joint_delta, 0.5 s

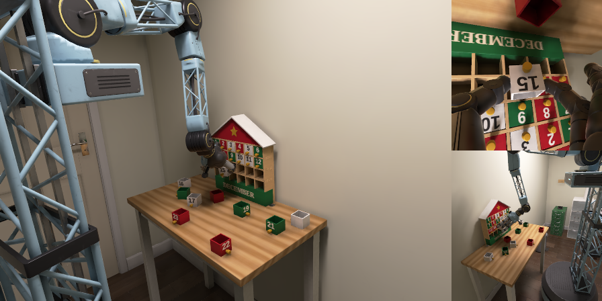R joints -9 77 -8 117 -11 -64 -70, 699 42 157, 74 17 -65, -8 98 16, 46, tips 0 -36 176, 30 95 176, 0 33 178, -30 95 176. Torso joints 859. Camera -294 -697 562, 78 57 -25, 57 -82 -7

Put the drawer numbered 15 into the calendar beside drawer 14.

R496506501490521497496485t500513497i500500500m500481495r500500500
